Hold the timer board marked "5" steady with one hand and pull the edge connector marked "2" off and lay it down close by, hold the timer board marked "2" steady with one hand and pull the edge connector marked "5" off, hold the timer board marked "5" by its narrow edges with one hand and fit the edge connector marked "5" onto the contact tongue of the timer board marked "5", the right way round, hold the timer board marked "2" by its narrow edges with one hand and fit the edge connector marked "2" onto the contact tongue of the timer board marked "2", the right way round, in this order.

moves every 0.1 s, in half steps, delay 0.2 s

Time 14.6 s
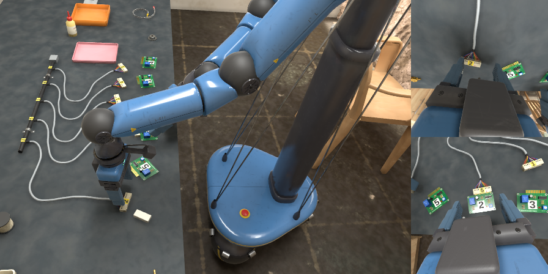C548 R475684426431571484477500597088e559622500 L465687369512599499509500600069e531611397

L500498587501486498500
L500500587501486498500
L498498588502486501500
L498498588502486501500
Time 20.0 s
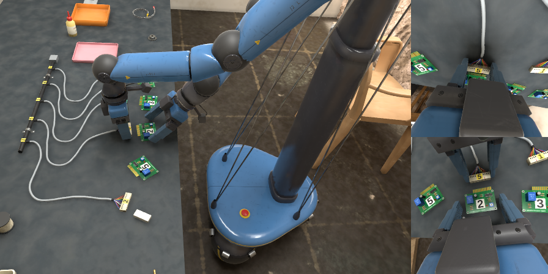C548 R475690426431571484477500597088e557622498 L457691423512599503477500597052e527611418

R501484429500472500500 L505490429500476500500
R500492418500466500500 L508498419500472500500
R500496413500464500500 L508500415500472500500
R502496414500464500500 L508500415498472499500
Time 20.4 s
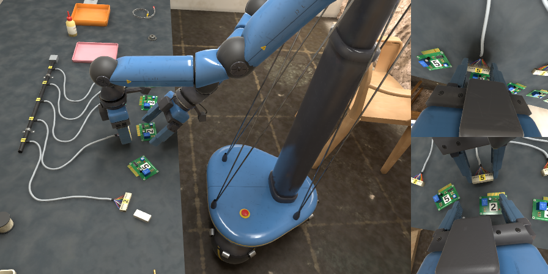C548 R475685415434571474463500593088e556620494 L458687413511599504465500594052e530613413

R503496421500466500500 L509502418498472499500
R502498441500474500500 L507506421500474500500
R502498463500484500500 L507508430500476500500
R502498483 L507508450498482499500
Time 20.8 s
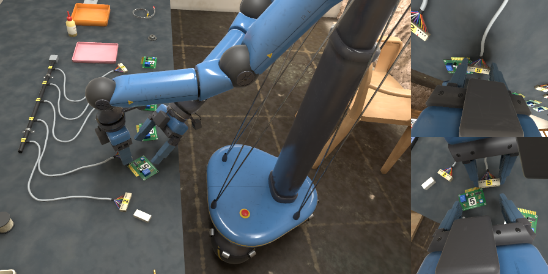C548 R475684396443571458440500580088e549614484 L460687394510599507446500584052e531613406

L502504468497490501500
L501500485
L502500496500498500500
hold
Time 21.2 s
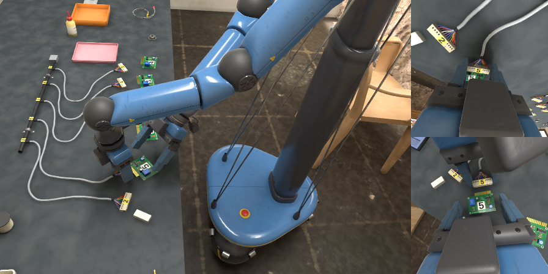C548 R476684391446571454434499575088e547611480 L461689382509599508435500576052e530611400

hold
hold
R500506500
R502512501500498500500
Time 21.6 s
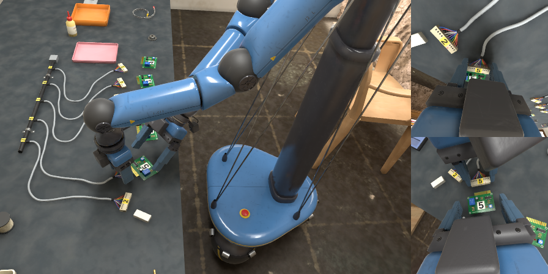C548 R476684391446571454434500575088e547611480 L462689382509599508434500575052e530611400

R502518501
R502524501
R500524500498500499500
R500520500
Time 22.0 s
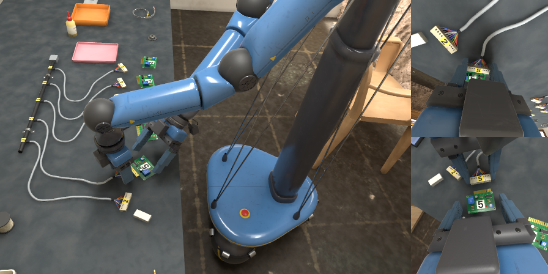C548 R476687391447571453434499575088e546610479 L462689382509599508434500575052e530611400

R500512500
R502506501
hold
hold
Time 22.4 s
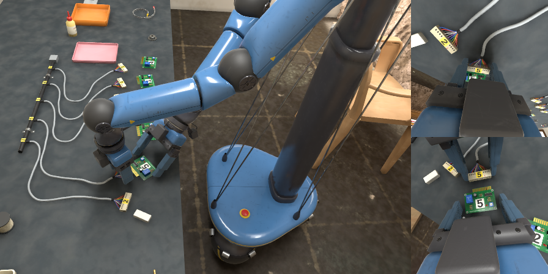C548 R476691391447570453434500575088e544607476 L462689382509599508434500575052e530611400

R500500500501500498475
hold
hold
hold
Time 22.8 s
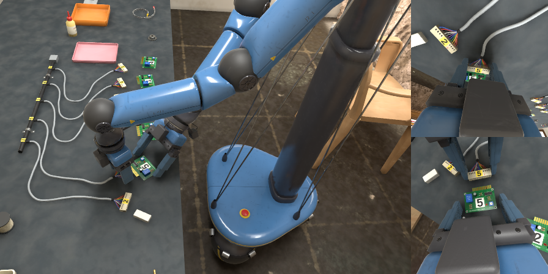C548 R476691391448571453434500575088e544607476 L462689382509599508434500575052e530611400

hold
hold
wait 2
R500498500499500502500 L502500501
L501502503
